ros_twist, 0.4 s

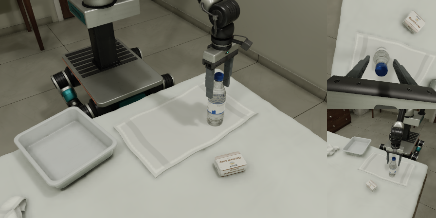R 696 136 660, 2 0 -100, 19 -98 0, 83. Camera 1330 -471 1304, -65 39 -65, 54 84 -3

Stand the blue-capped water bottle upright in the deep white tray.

twist: {linear: {x: 0.002, y: 0.002, z: -0.085}, angular: {x: 0.00, y: 0.00, z: 0.00}}
gripper: {position: 0.078}
